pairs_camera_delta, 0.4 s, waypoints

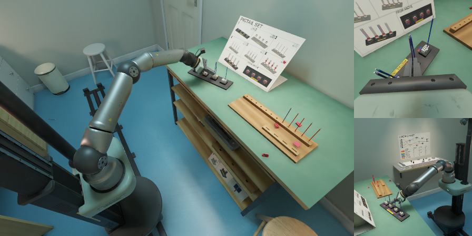R 222 -282 1035, 85 33 40, 0 77 -64, 2. Base. Camera 697, -8 -63 -77

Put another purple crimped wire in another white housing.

position x=-1 y=+2 z=+2 grip=+15
